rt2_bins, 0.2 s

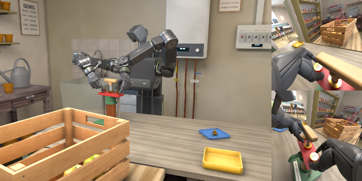R 563 -21 1040, -28 41 -87, 81 59 2, 19, tips 13 18 104, 13 62 105, 6 37 55, -8 34 48, -18 35 43. L 570 88 1040, 42 -26 -87, -55 -84 -2, 21, tips 12 -16 104, 13 -62 105, 5 -36 58, -8 -34 51, -18 -33 46. Base. Camera 1690 733 1302, -88 -42 -20, -43 90 1

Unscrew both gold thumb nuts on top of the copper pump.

0 128 128 128 127 128 74 191 128 128 128 128 128 128 128 128 130 128 128 129 128 128 129 128 128 128 129 128 73 189 128 128 128 128 128 128 128 128 129 128 128 128 128 128 128 128 128 128
